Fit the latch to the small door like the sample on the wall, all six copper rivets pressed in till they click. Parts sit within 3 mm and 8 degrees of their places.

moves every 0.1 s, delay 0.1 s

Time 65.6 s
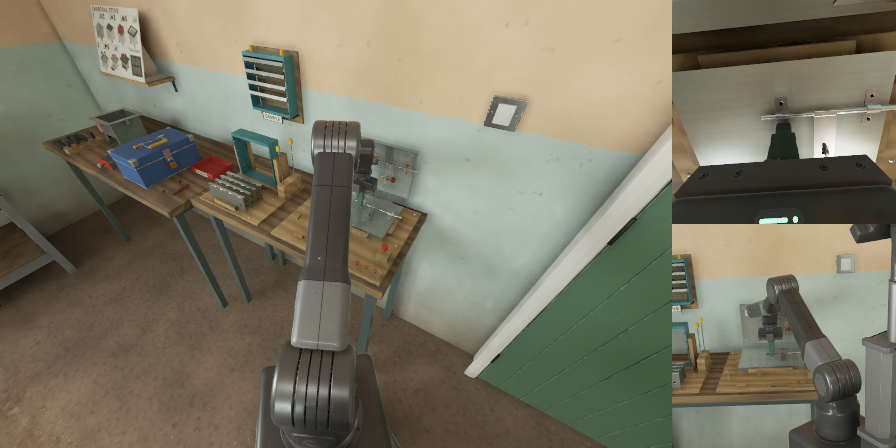C543 R527668460500600501585500447000e504566381

R499519499
R499519499
hold
hold
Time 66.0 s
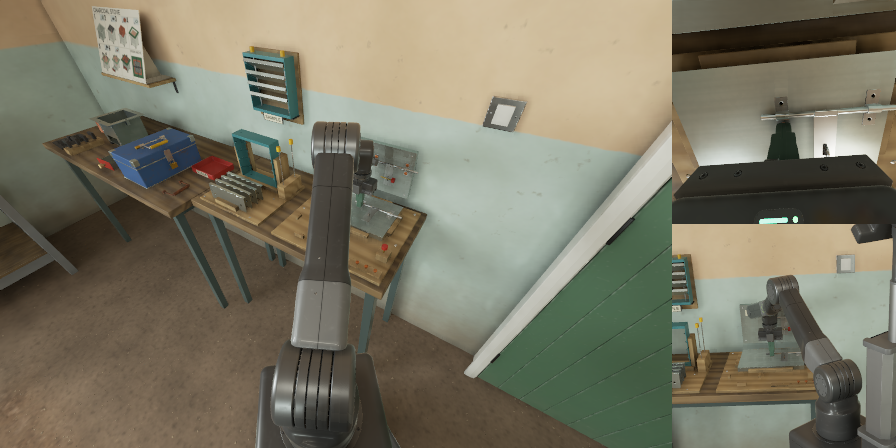C542 R527668461501600501585500447000e504566382

R499514499
R499506499
R499493498
R499480495500500501522
R498475483
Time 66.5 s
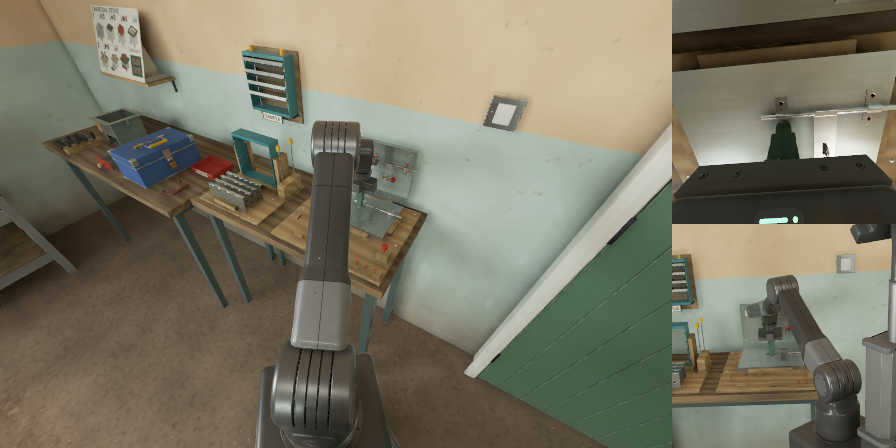C543 R527667459500600500585500447000e503565380

R498483469500500500500
R497493457
R496498451
R495498447
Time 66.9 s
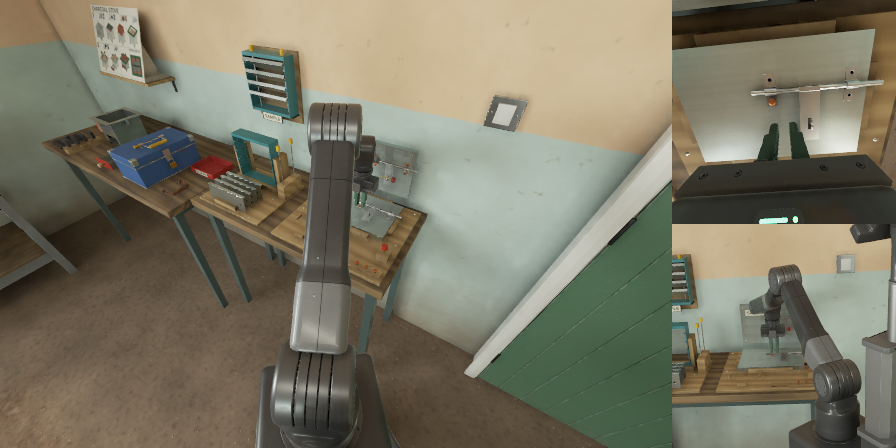C543 R526661445500600500585500447022e503549369

R495499447
R495499447
R496499447
R496499447
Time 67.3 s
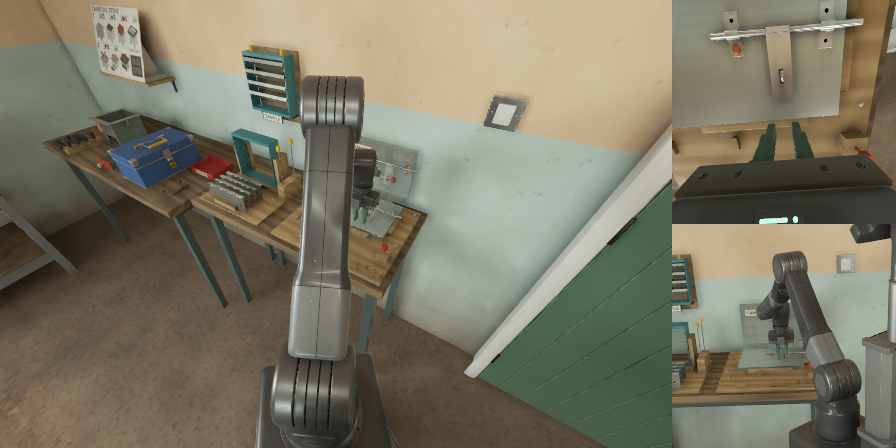C543 R524660423500600500585500447022e502536358

R496500447
R495502447
R496504450
R497506460
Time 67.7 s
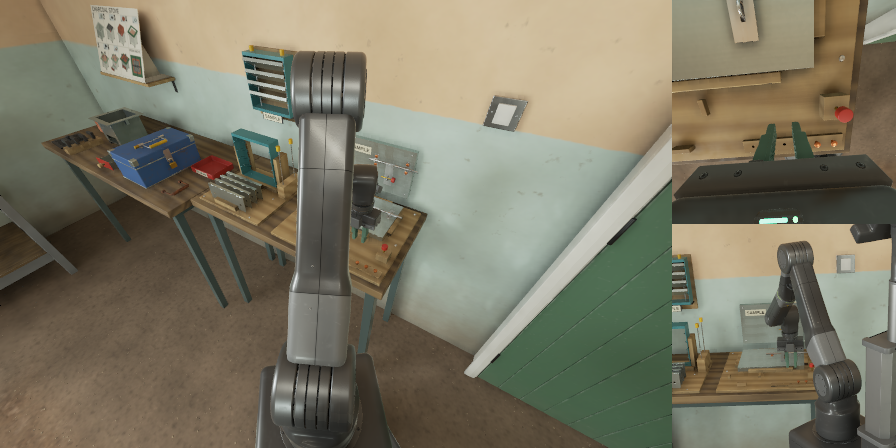C543 R522661401500600500585500447022e501528347

R498506471
R498505484
R499503494
hold
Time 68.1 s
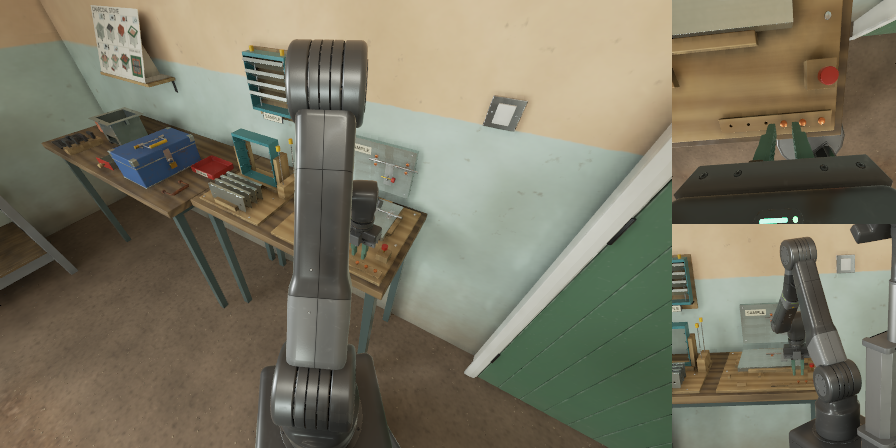C543 R521663391500600500585500447022e501526345

hold
hold
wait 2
R499502499
R499506499
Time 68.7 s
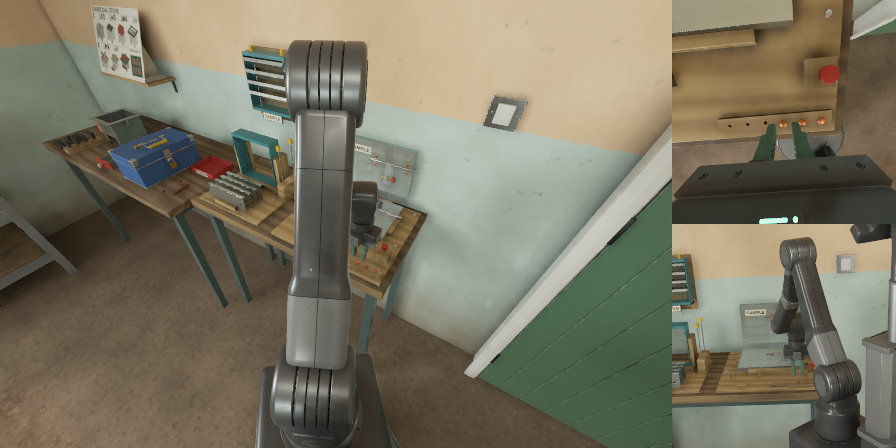C543 R521664391500600500585500447022e501527346

R499512499
R499516499
R500514499
R500508499
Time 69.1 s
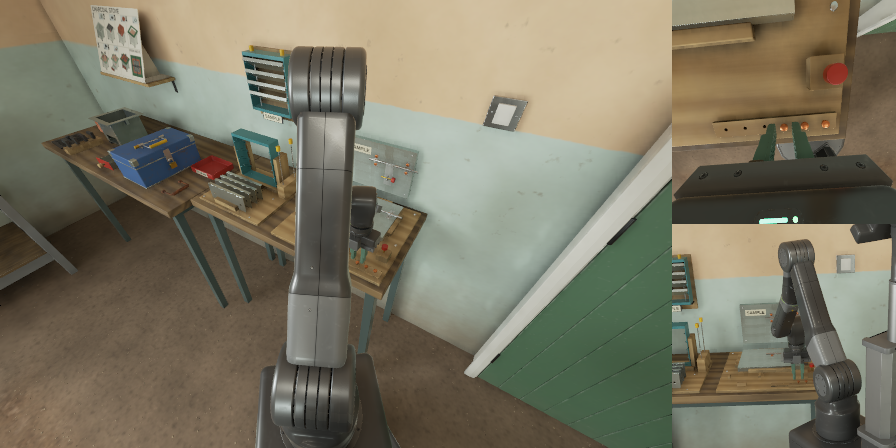C543 R521669391500600500585500447022e501530351

R500503499
hold
hold
R500499499500500500478
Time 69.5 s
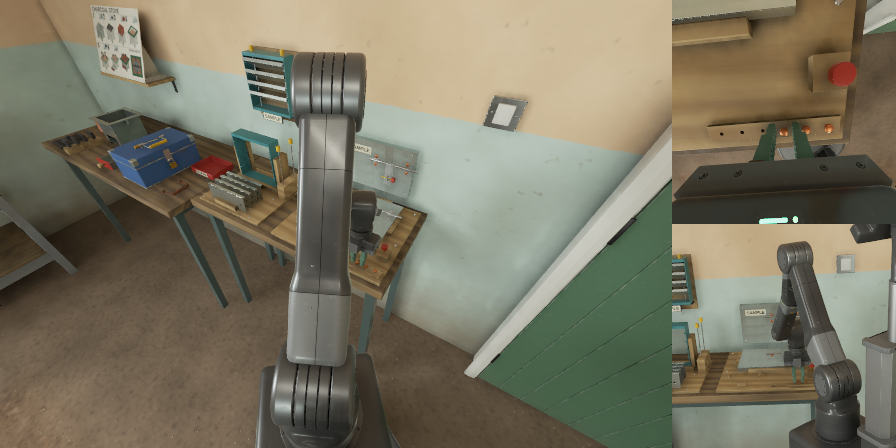C543 R521671391500600500585500447022e501531351

hold
hold
hold
hold
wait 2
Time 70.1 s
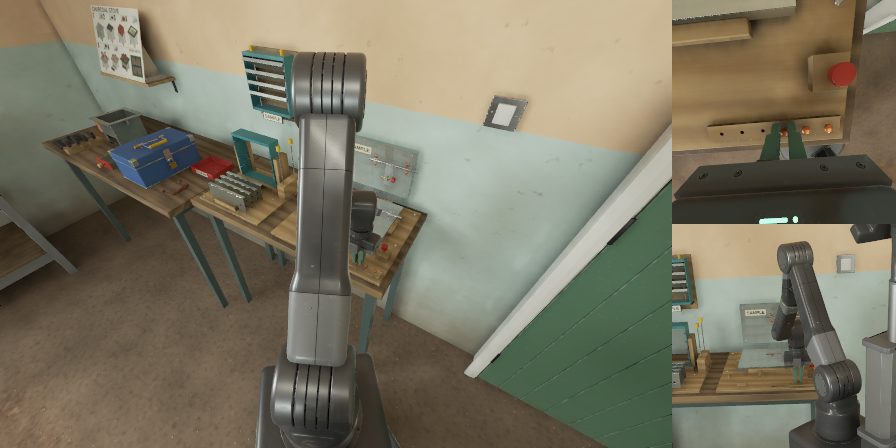C543 R521671391500600500585500447010e501531351

hold
R499493499
R499485500
R500476504
R502471511
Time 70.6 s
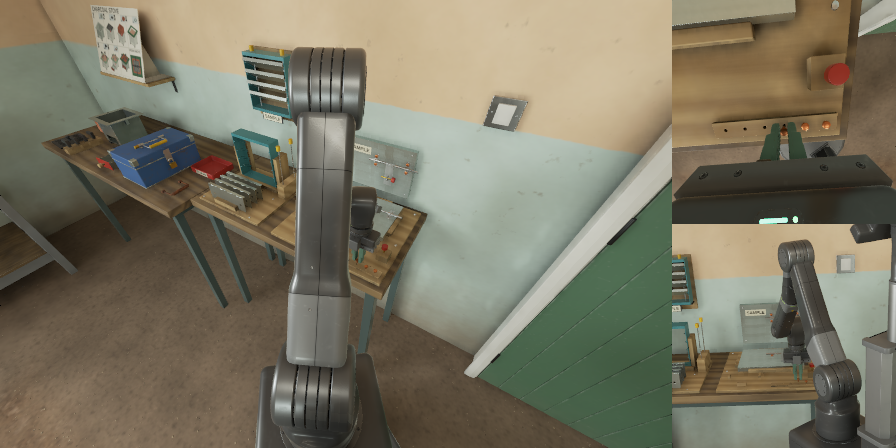C543 R521665391500600500585500447010e501528347

R504478527
R506490542
R507498551
R507499553
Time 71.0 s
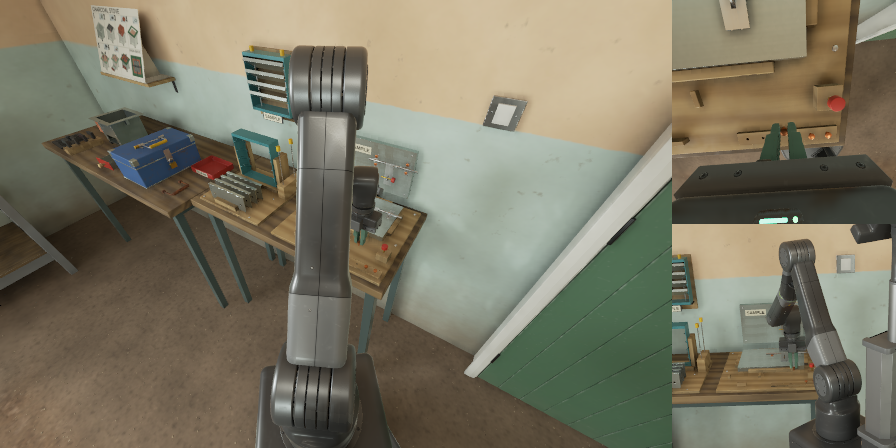C543 R524659407500600499585500447010e502531351

R507499554
R508499553
R508500553
R507500554
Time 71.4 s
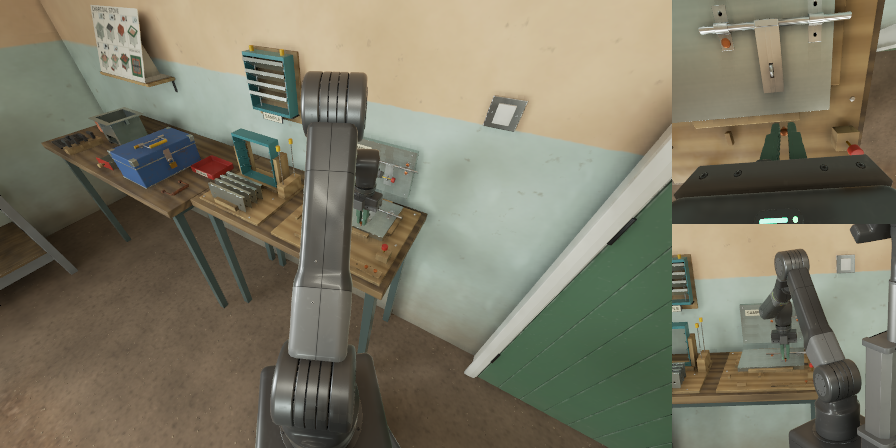C543 R527659431500600499585500447010e504542363

R507499554
R507500554
R507502553
R507504551
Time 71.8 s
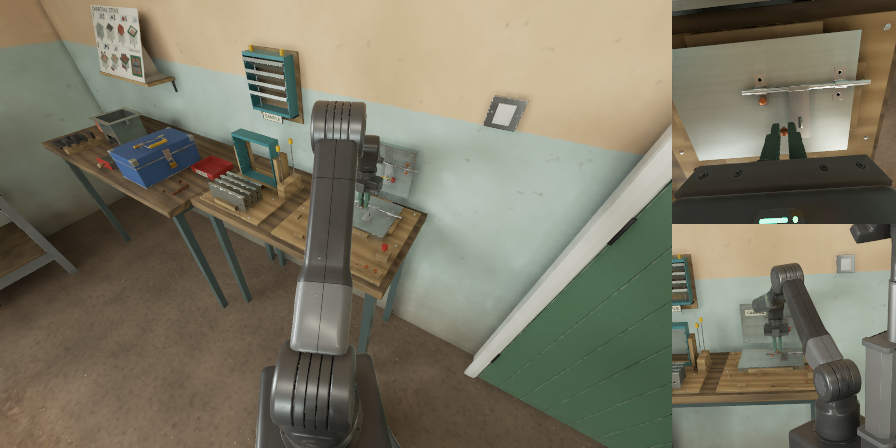C543 R530660451500600499585500447010e505553373

R506504543
R505505532
R502503517
R500502506
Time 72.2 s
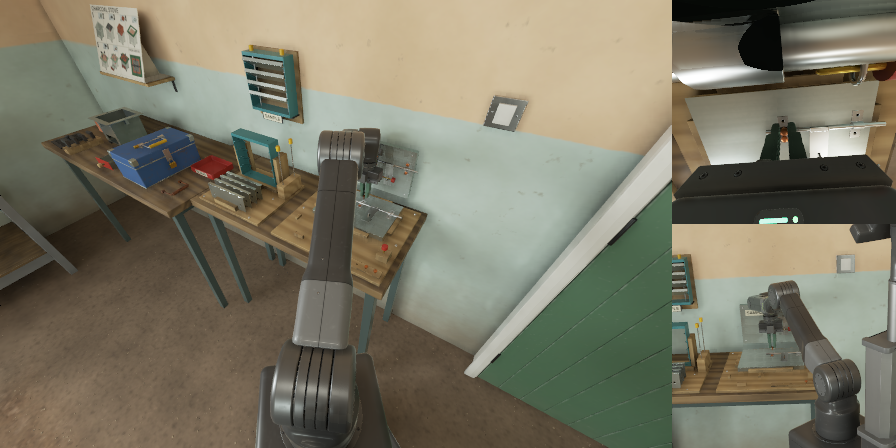C543 R532662468500600499585500447010e506572383

hold
hold
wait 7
R499502497
R499505495
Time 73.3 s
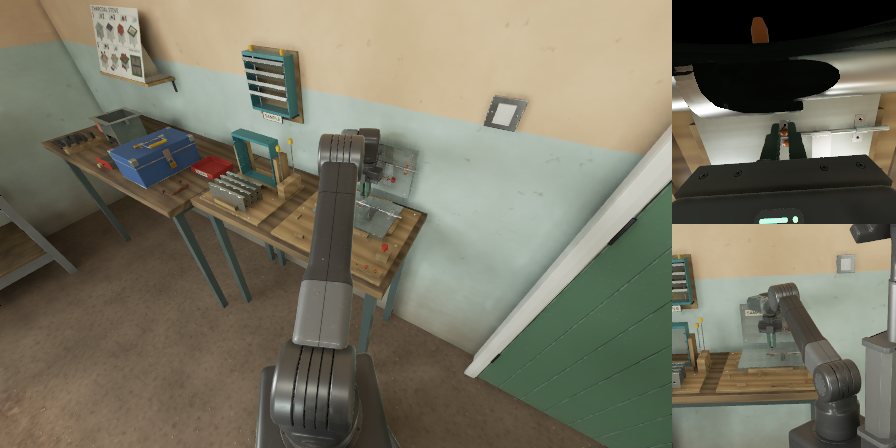C543 R532663469500600500585500447010e506574384

R500506496
R500505498
R500505499
R499505499
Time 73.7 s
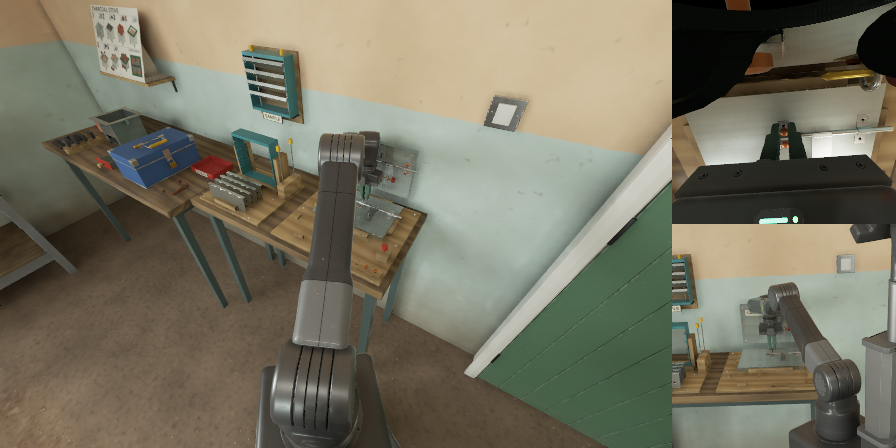C543 R532666468500600500585500447010e507575385

hold
hold
hold
R499502499
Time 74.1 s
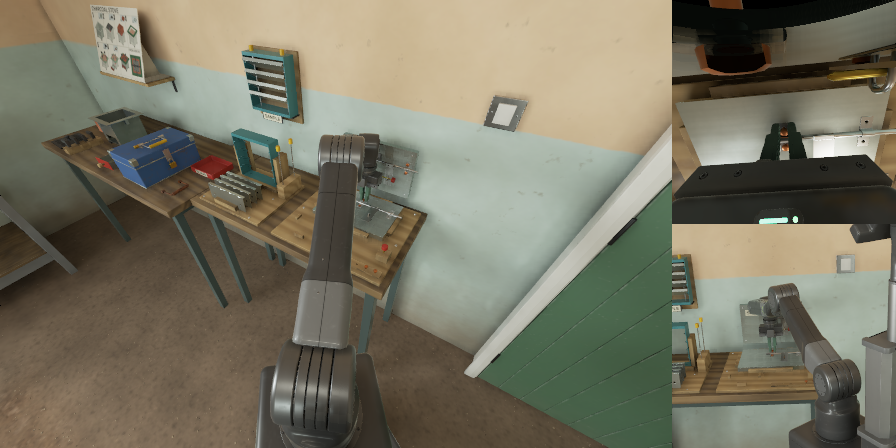C543 R532667468500600500585500447010e507575385

R499505499500500500510
R499504499500500500509
hold
hold
